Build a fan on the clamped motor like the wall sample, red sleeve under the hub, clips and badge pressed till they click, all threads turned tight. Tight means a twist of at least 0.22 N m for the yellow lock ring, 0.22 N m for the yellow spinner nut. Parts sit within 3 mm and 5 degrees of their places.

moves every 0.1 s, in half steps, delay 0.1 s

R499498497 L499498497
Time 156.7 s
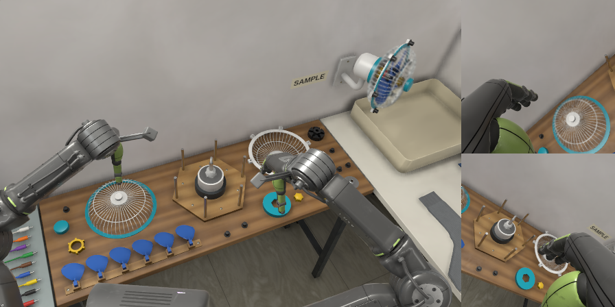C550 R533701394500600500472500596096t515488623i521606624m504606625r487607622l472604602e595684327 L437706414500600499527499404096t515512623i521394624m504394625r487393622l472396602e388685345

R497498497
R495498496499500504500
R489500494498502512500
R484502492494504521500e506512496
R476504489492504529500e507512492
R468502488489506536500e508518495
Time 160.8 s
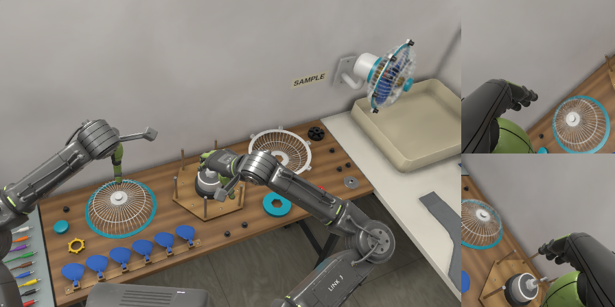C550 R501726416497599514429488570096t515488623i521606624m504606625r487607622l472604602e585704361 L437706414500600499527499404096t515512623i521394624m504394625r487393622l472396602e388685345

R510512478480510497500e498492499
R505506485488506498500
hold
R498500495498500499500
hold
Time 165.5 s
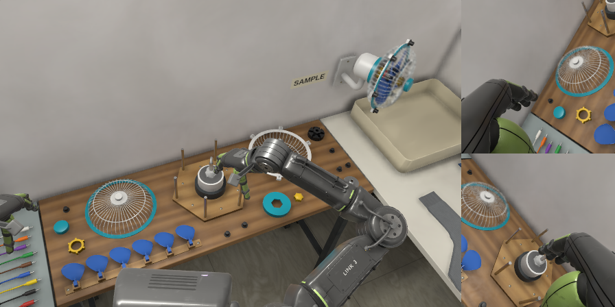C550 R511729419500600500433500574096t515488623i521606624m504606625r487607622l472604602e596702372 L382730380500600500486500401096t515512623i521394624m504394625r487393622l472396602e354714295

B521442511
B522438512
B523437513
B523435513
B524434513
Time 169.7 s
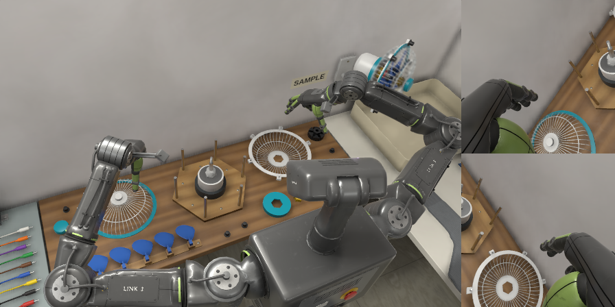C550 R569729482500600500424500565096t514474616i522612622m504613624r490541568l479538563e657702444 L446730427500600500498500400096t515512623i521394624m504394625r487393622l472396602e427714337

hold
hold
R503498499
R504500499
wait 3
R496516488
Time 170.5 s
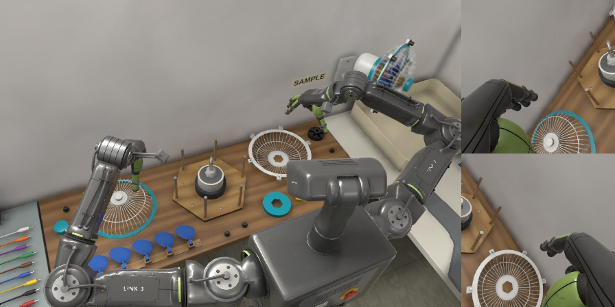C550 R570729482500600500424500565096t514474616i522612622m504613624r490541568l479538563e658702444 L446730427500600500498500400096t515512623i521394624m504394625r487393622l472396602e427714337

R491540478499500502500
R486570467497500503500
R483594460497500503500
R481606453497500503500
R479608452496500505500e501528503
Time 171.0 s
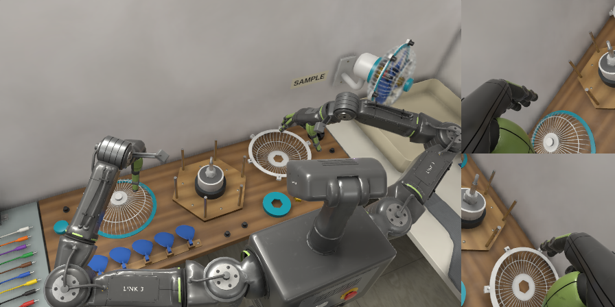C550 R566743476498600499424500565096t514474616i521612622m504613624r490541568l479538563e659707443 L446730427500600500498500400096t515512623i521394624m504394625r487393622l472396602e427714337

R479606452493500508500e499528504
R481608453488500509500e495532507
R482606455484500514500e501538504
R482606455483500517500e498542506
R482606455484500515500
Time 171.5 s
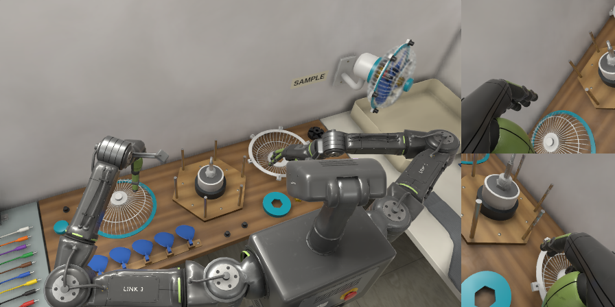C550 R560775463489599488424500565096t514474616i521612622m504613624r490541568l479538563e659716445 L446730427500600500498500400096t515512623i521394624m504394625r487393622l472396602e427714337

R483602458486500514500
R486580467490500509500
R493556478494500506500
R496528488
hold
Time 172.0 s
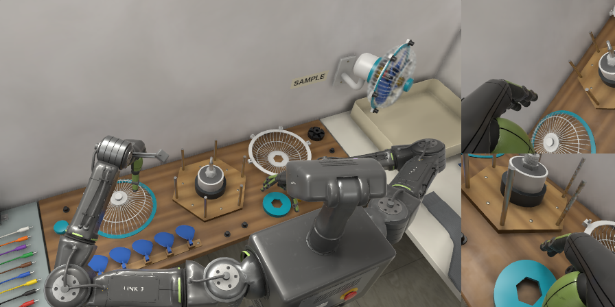C550 R556797454481596478424500565096t514474616i521612622m504613624r490541568l479538563e656727446 L446730427500600500498500400096t515512623i521394624m504394625r487393622l472396602e427714337

hold
hold
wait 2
R501498503
hold
R502498501
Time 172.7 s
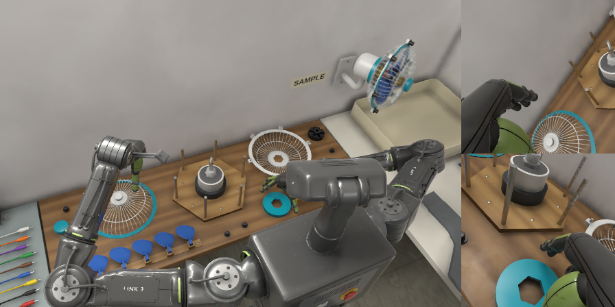C550 R556798454481596478424499565096t514474616i521612622m504613624r490541568l479538563e656727447 L446730427500600500498500400096t515512623i521394624m504394625r487393622l472396602e427714337

hold
hold
R501510496
R502520494
R501522496
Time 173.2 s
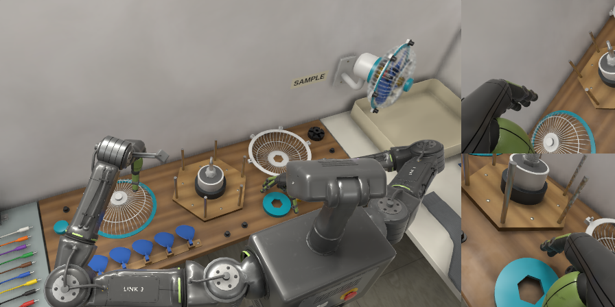C550 R556799454481596478424499565096t514474616i521612622m504613624r490541568l479538563e656728447 L446730427500600500498500400096t515512623i521394624m504394625r487393622l472396602e427714337

R501518498
R501510498
hold
hold
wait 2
R500500500t501519508i502489504m502488501r500499499l500501496
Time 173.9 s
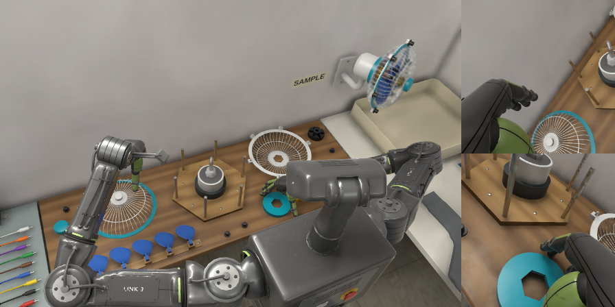C550 R556803454481596478424499565096t514474616i521612622m504613624r490541568l479538563e655730447 L446730427500600500498500400096t515512623i521394624m504394625r487393622l472396602e427714337

hold
hold
Rt501508502i501493501m501495500l500500499
Rt500501500i500499500m500499500
Rt500509502i500496501m500495500r500501498l500500499
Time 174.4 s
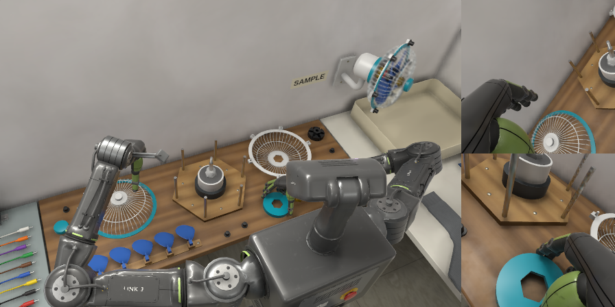C550 R556803454481596478424499565096t515491624i524602625m506602625r490540566l479539560e655730447 L446730427500600500498500400096t515512623i521394624m504394625r487393622l472396602e427714337

Rt500518504i499493502m500492501r500500497l500500497
Rt501524504i499489503m500489501l501500497
Rm500489501r500500497
R503500499t500523503i499487502m500487500r500500497l501501498
Rl501501498
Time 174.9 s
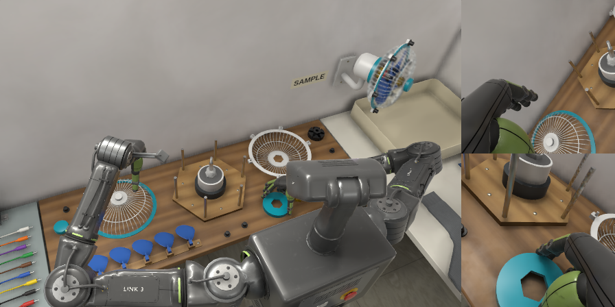C550 R555803454481596478424499565093t515493625i524602626m506602625r490540563l479539557e655730447 L446730427500600500498500400096t515512623i521394624m504394625r487393622l472396602e427714337

Rr500500497l500500498
Rl500500498
hold
Rr500501497l500501498
R500496500
R496478501
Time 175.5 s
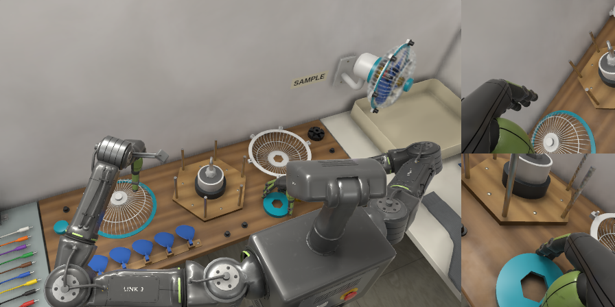C550 R556803454481596478424500565093t515492624i524600626m506601625r490540559l479540553e655730447 L446730427500600500498500400096t515512623i521394624m504394625r487393622l472396602e427714337

R487452506r500501499l500501498
R469424516e482462519
R449406524e465452532
R437400528r500501499
R430400530
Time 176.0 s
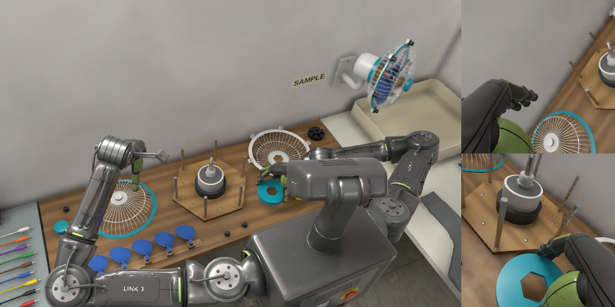C550 R549789457480596478424499565093t515492624i524600626m506601625r490541557l478542551e651723451 L446730427500600500498500400096t515512623i521394624m504394625r487393622l472396602e427714337

R425402530
R422408527
R413416524500502500500e414454533
R403426520e404458529
R396436517e396466524
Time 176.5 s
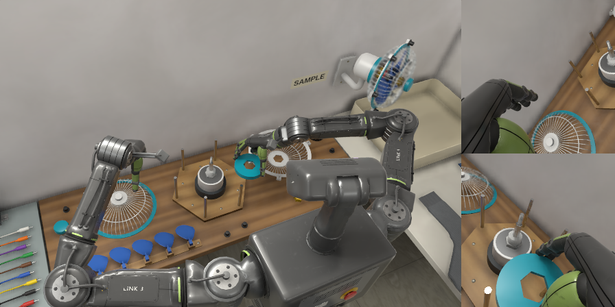C550 R525762465481596478424500565093t515492624i524600626m506601625r490542556l478542551e632711460 L446730427500600500498500400096t515512623i521394624m504394625r487393622l472396602e427714337

R395448515e394476517
R399464514501502503500e403482509
R417484512
R444512507
R471542502
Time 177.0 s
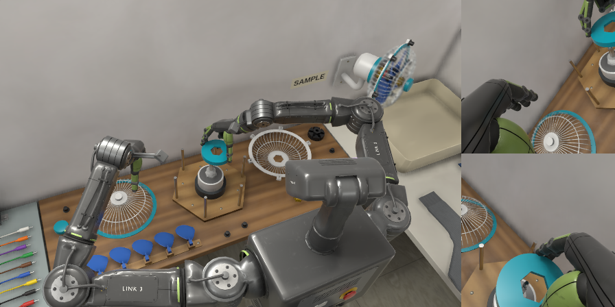C550 R499752469480596478425500566093t515492624i524600626m506601625r490542556l478542551e606705464 L446730427500600500498500400096t515512623i521394624m504394625r487393622l472396602e427714337

R493574502
R502594501e488548504
R504588499e495540502
R503562499e493536502
R503532497e496520501
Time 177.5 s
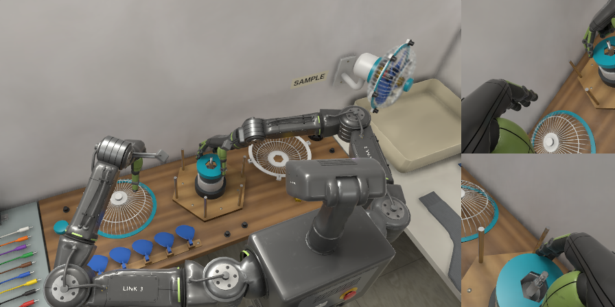C550 R496773470480595478425499566093t515492624i524600626m506601625r490542556l478542551e601715465 L446730427500600499498499400096t515512623i521394624m504394625r487393622l472396602e427714337

hold
R503498499
hold
hold
R502500501
R501502503497498501500
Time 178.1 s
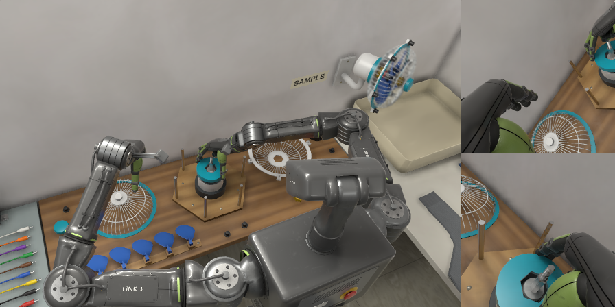C550 R496776470480596478425499566093t515492624i524600626m506601625r490542556l478542551e600717465 L446730427500600500498500400096t515512623i521394624m504394625r487393622l472396602e427714337

R501504503
R504506501500500500500
R503508499
R503508499
R503508499
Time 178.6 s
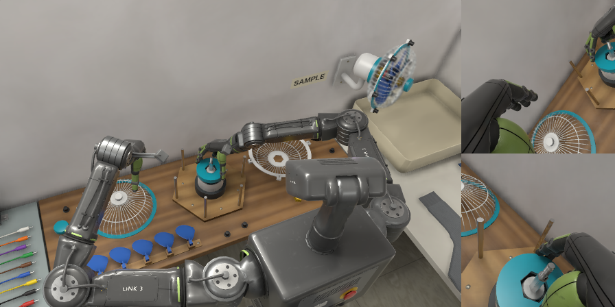C550 R496778470480595477424500565093t515492624i524600626m506601625r490542556l478542551e600718465 L446730427500600500498500400096t515512623i521394624m504394625r487393622l472396602e427714337

R503508499
R503508499
R503508499
R503508499
R503506499
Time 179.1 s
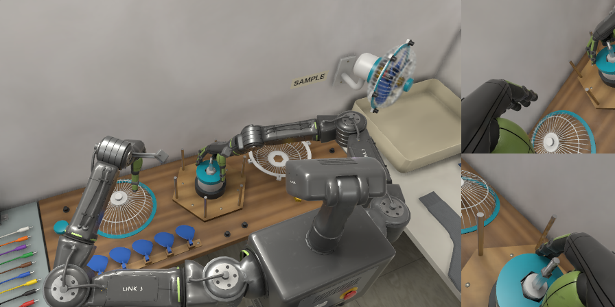C550 R496781470480595477424500566093t515492624i524600626m506601625r490542556l478542551e600720465 L446730427500600500498500400096t515512623i521394624m504394625r487393622l472396602e427714337

R503506499
R503508499
R503510499
R503508499
hold
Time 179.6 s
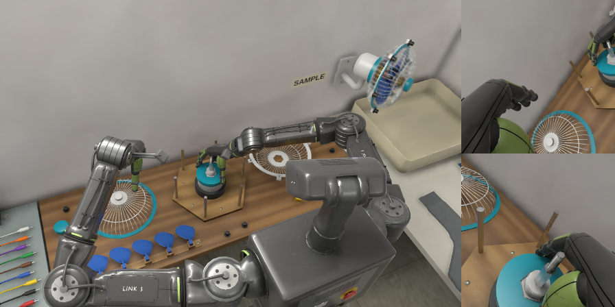C550 R496783470480595477424500566093t515492624i524600626m506600625r490542556l478542551e600722465 L446730427500600500498500400096t515512623i521394624m504394625r487393622l472396602e427714337

hold
R503498499
hold
hold
Rt499522503i499489502r499501499
hold
R503500497
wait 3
Rt498489496i501509497m500509499
Rt497482492
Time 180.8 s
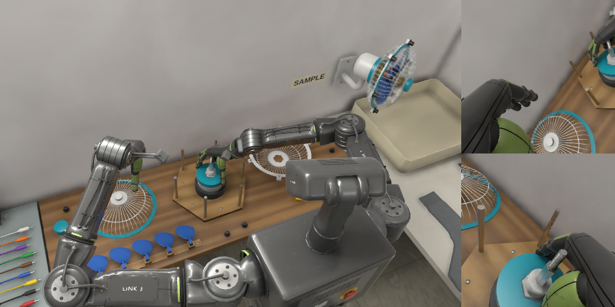C550 R496784470480595477424500566093t514492624i524600626m506601625r490543556l478542551e600722465 L446730427500600500498500400096t515512623i521394624m504394625r487393622l472396602e427714337

Rt497482492i501509497m501509498
Rt498485493i500505498m500508499
Rt499496498i498501500m499504500
hold
Ri498500500m498500500
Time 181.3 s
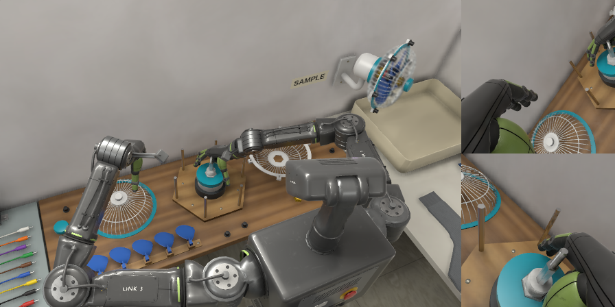C550 R496784470480595477424500566096t511474617i524610622m506612624r490543556l478542551e600722465 L446730427500600500498500400096t515512623i521394624m504394625r487393622l472396602e427714337

Ri499502499m499500500
Ri499502499
hold
hold
R504478499
R506458502
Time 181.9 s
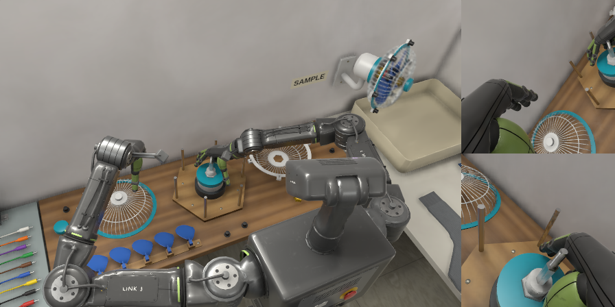C550 R496784470480595477424500566096t510474616i522609623m505613624r490543556l478542551e600722465 L446730427500600500498500400096t515512623i521394624m504394625r487393622l472396602e427714337

R508450507
R512458509
R511474506
R506490502
hold
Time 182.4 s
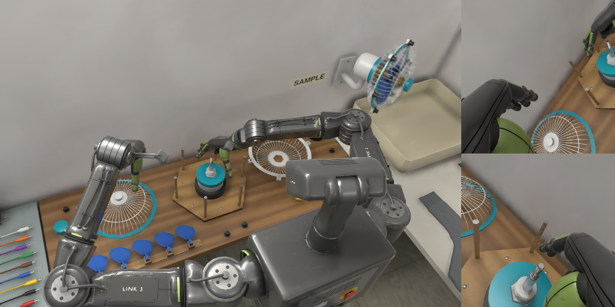C550 R498775472480595477424500566096t510474616i522610623m505613624r490543556l478542551e602717465 L446730427500600500498500400096t515512623i521394624m504394625r487393622l472396602e427714337

hold
hold
Li499500500m500507500r500502500
Li497500500m500533494r500520501l501508504
Li495500500m501556473r501552487l503537506
Li495500500m502552456r502563458l507561486
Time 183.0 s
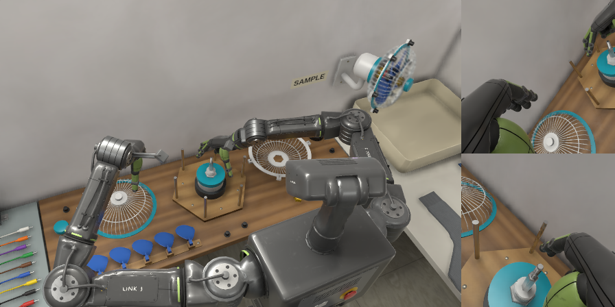C550 R498774472480595477424500565096t510474616i522610623m505613624r490543556l478542551e602717465 L446730427500600500498500400096t515512623i520394624m504404625r488398622l472397603e427714337

Lm502530460r502544447l507556457
Lm501509477r502516459l505528452
Lm501503491r501502485l501504470
Lm500500494r500500498l500499493
Lr500500498l500500498
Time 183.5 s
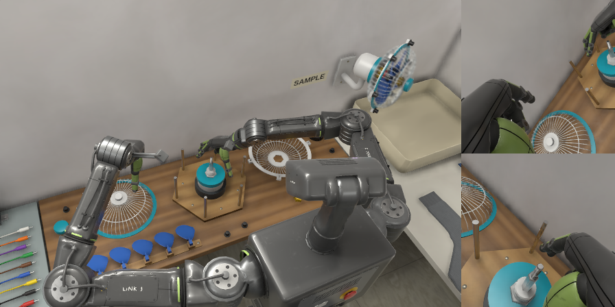C550 R498774472480595477424500565096t510474616i522610623m505613624r490543556l478542551e602717465 L446730427500600500498500400071t515512623i515395624m506457578r490460569l479461562e427714337

Rt500501501i499501500m499495501 Lr500500498
Rt502505503i497499500m499468499r500500501l500500501 Lr500500498
Rt503510505i495497501m500441480r500499502l501499502 Lr500500498
Rt504510504i495496501m502442459r500499505l501498505
Rm503463456r500498505l500499505
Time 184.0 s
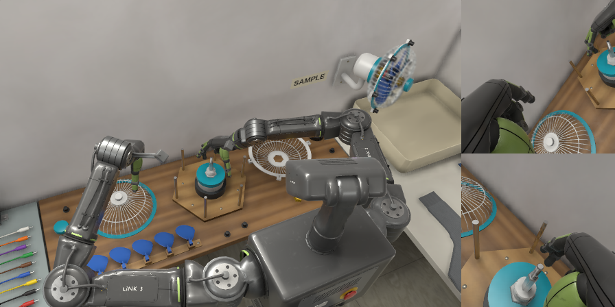C550 R498774472480595477424500565096t512479619i519609623m503581622r490542557l478542551e602717465 L446730427500600500498500400072t515512623i515395624m506456574r490460567l479461560e427714337

Rt502505502r500499504l500499504
hold
Rm500499494r500500502l500500502
Rr500500502
Rr500500502l501500502
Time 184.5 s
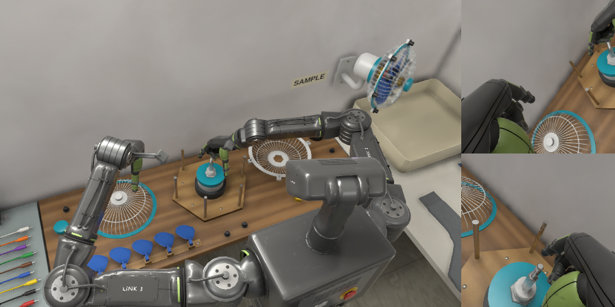C550 R498774472480595477424500565073t515487623i516606623m506544578r490541562l478540557e602717465 L446730427500600500498500400072t515512623i515395624m506456574r490460566l479461560e427714337

Rr500500502l501500501
Rr500500502l501500501
Rl500499501
hold
hold
Rl501500500
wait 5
R504494499t500501501i500498501 L506498500t500499501i500502501
R517482506503502499500t500512502i500482502e511480500 L522504510500496500500t500488502i500517502
R535468515503506497500t500513502 L543512522500492500500t500488501
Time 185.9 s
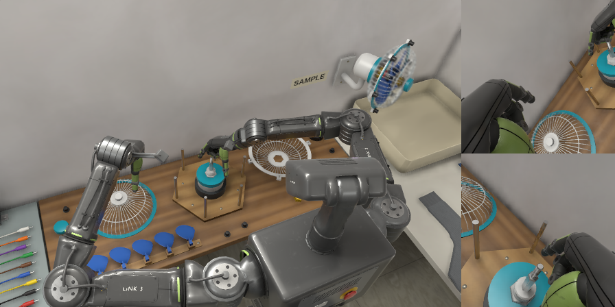C550 R498774472480595477424500565072t515488623i516606624m506544575r490541566l479539559e602717465 L446730427500600500498500400072t515512623i515395624m506456574r490460566l479461560e427714337

R569466532506512496500t500514501 L570522536500486500500t500486501i500513500
R600474547506516494500i500490499 L589532549500482500500i500509499
R616488557507516492500i499489500e587484489 L601538556499482502500t500496499i500511500
R617500558507514492500t500503498i500488500e589490483 L603540557500484500500t500498498i500513500
R616508555507514492500t500509499i500495500e581500481 L601542556500484500500t500492499i500505500
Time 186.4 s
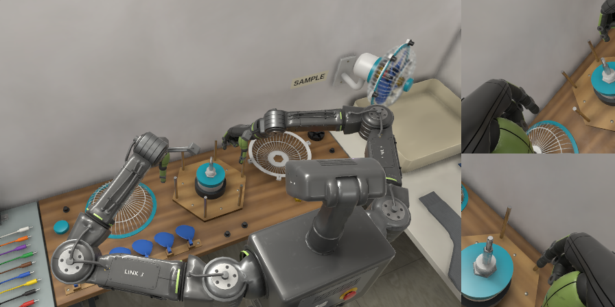C550 R518768482482597485432499573044t515504625i515582625m506544575r490541566l479539559e619711464 L465737437500600499511499401044t515496625i515417625m506456574r490460566l479461560e427714353

R618514556505514491500t500511500i500496500e581506476 L601542556502486501500t500490500i500504500
R616518555505512493500t500512500e576506472 L599540555502488501500t500489500i500502500
R616520555505512493500t500501500i500496500m500500499 L597542554501488498500t500497500i500505500l500500499
R616518555505512491500t500507499i501489498m500500498r500500499l500500499 L599542555501488498500t501481497i502522495m500500498r500499498l500499498e563510602
R616520555505514491500t499500500i500498500m500500499r500499501l500500501 L599542555502490501500t500496500i499500500m500500501r500499500l501500500e575510599
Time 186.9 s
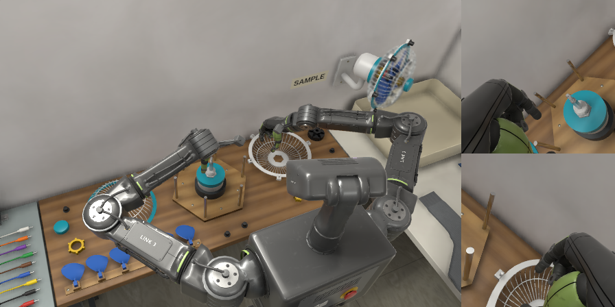C550 R549772498487599492441499581028t515516624i515575625m506544574r490541566l479539559e641713457 L491749453500600499523499403029t515485625i515425625m506456574r490460566l479461560e438715382

R614524556505514491500t500510499i500493499m500500499r500500499l500500499 L596544558502490501500t500495500i500501500m500500501e580516591
R609526557506516489500t500501501i499506501m500500501r500500501l500500501 L591548561500490500500t499505501i499488502r500500501l500500501e583518583
R607534556506516489500 L584554562500492500500
R598536553506516489500 L578554567503492499500
R574540537505514491500t500499500 L566562571503492499500
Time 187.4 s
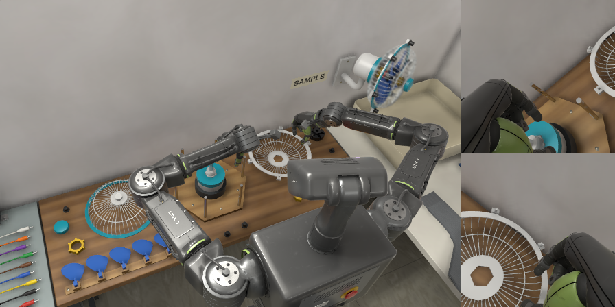C550 R577779513494600497452500588021t515521624i515570625m506543573r490540565l478539559e654716449 L514761468499600498532499405022t515479624i515429625m506456575r490460566l479461560e459719406

R543536522505510493500 L555570577501492498500
R518520509 L540576576500492500500
R504504501 L532578571502494501500e584534526
L518566549503496499500
L508548526503498499500
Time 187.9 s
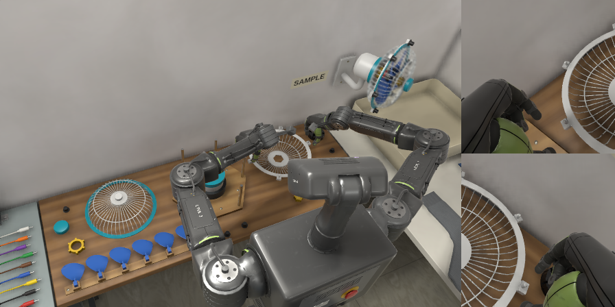C550 R591788521499600500460499592025t515519625i515574625m506544574r490541566l478539560e655718448 L531782490499600498539499408024t515481624i515426625m506456575r490460566l478461560e483729416

L500526511
R497496497
L496498499
hold
hold
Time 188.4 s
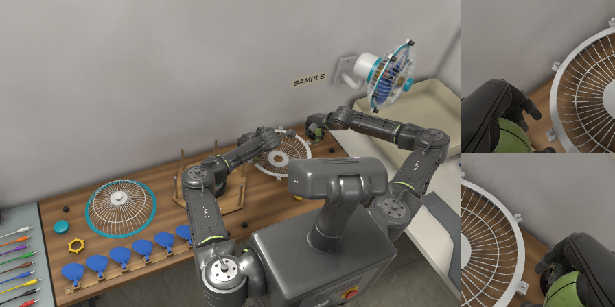C550 R591788521499600501460499592025t515519625i515574625m506544574r490541566l478539560e655718448 L532789495499600499540500408024t515481624i515426625m506456575r490460566l478461560e488732417

hold
R497496497 L497498497
R495496496
L497498497
hold
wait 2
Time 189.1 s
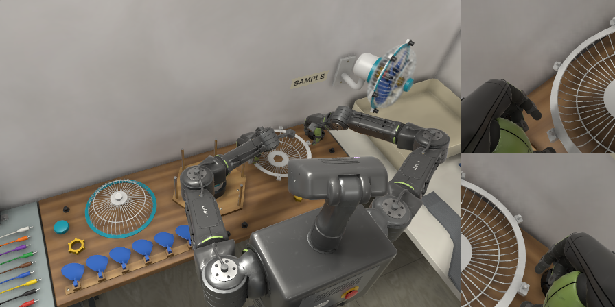C550 R591788521499600501460499592025t515519625i515574625m506544574r490541566l478539560e655718448 L532789494499600499540500408024t515481624i515426625m506456575r490460566l478461560e487733417

R497508497t500506500i500495500 L498508499500498500500t500494500i500505500
R497518497 L498518499
R499524497t500506500i500495500 L498524499t500494500
R499524497t500505500i500494500 L499524497t500495500i500505500
R499520497500500500500t500504500i500494500 L499522496t500496500
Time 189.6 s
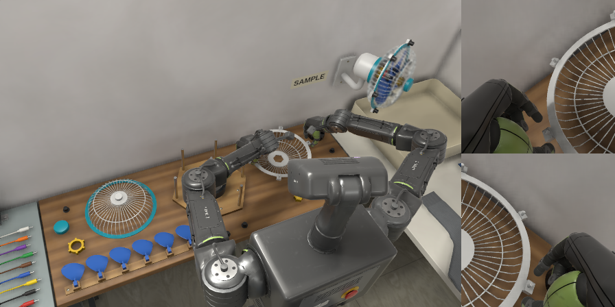C550 R590792521499600501460499592017t515525625i515570626m506543574r490541566l478539560e654719449 L532793495499600499541499409016t515475624i515430625m506456575r490460566l478461560e488735417

R499514496t500504500i500494500 L499516496t500496500i500505500
R499506497t500505500i500494500 L499506497t500496500i500505500
Rt500505500i501494500 Lt500496500i500505500
Rt500505500i501494500 Lt500496500i500505500
Rt500505500i501494500 Lt500496500i500505500
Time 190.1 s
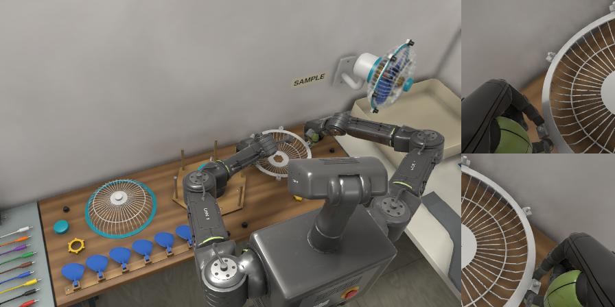C550 R590795521499600500460499592006t515532625i516561626m506544574r490541566l478539560e653721449 L532797495499600499541500409007t515469624i516437626m506456575r490460566l478461560e489737416

Rt500505498i500494498 Lt500496500i500505500
Rt501516495i502484494m500500498r500500498l501500498 Lt500495498i500505498
Rt503525489i505475488m500500497r500500497l501500497 Lt501485495i502515494m500500497r500500498l501500498
R499494497t503529488i505473487 L499494497t503475490i505524489r500500497
R499474497t503529488i505473487m500500497r500500497l501500497e502484501 L499474497t503472488i505526488m500500497l501500497
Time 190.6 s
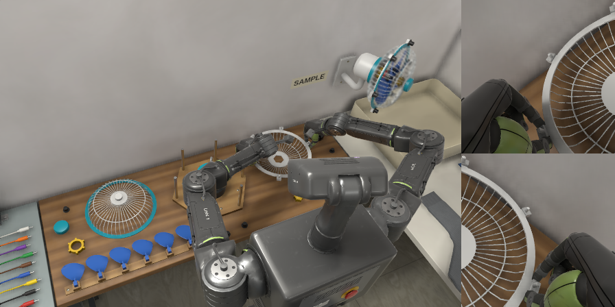C550 R590795521499600500460499592003t515533624i516558625m506544572r490540565l479539558e653721449 L532797495499600499541499409003t515467624i516440625m506456574r490460566l478461559e489737416

R495448496m500500497r500500497 L495448496i505526488m500500497r500500497
R484420492m500500497l501500498 L486420493m500500497r500500497l501500497e480456503
R472402488m500500497r500500497l500500498 L472404490m500500497r500500497e470444502
R454396485 L456398486m500500497r500500497l500500498
R441406481m500500497r500501497l500500498 L444406480m500500497r500500497l500500498
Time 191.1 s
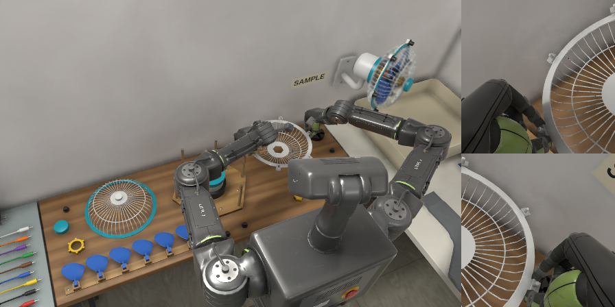C550 R587777520499600501460499592002t515534624i517558626m506544568r490540560l479539554e654715448 L528779494499600500541500409002t515465624i516441625m506456569r490460561l479461555e483728417

R429414472 L429416472
R424426462m500500497r500501498l500501498 L424426464m500500497r500499497l500499498
R420436452e463466519 L421436454e426468463
R417446447 L419446447e427470456
R417452442m500501498r500501499l500501499 L417454440m500499498r499499499l500499499
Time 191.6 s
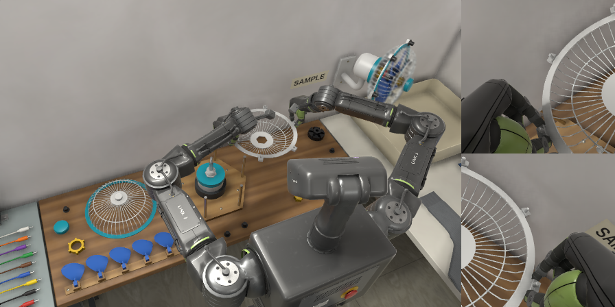C550 R567758510499600500460499592002t515534624i517558626m506544564r490541557l478540552e647707452 L509759485500600499541500409002t515465624i516441625m506456565r490459557l479460552e465718409

R416456440 L414458439
R414460439 L414460439
R411462440r499501499l500501499e433466520 L412462438m500500499r500498499l500499499
R411464440e426464518 L412466438
R413468441e422468514 L413470441
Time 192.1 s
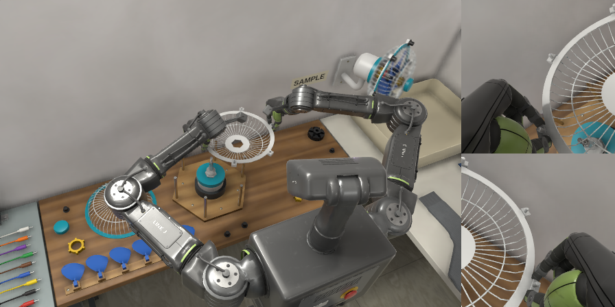C550 R544747495499600500460500592003t515534624i517558626m506545562r490542556l478542551e632699458 L486749469500600499541500409002t515465624i516441625m506455563r490458556l478458551e445714393

R418480445e423478513 L418480445
R429492451e431486509 L426494452
R451518465e448502509 L450518467
R473542480e469516508 L475542480
R492572493e483532511 L492570493
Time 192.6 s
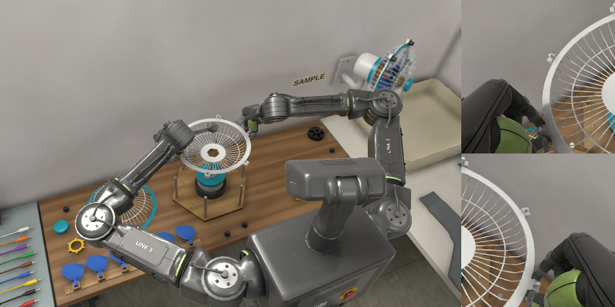C550 R526747482500600500460500592003t515534624i517558626m506545562r490543556l478542551e614694461 L467748457500600499541499409002t515465624i516441625m506455563r490457556l478458551e434715374

R501590498e489546513 L501590498
R503580499e494540511 L504580499
R503558499 L503560497
R501528496 L501528496
R501508496t504528488
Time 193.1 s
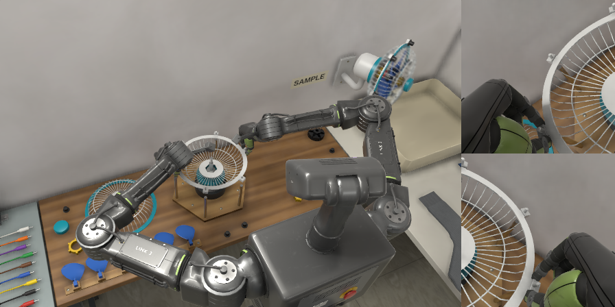C550 R525766482500600500460500592003t515534624i517558626m506545562r490543556l478542551e611703463 L467768456500600499541499409002t515465624i516441625m506455563r490457556l478458551e432724371

hold
L503498499
hold
hold
R503498499 L504498501
R504498499
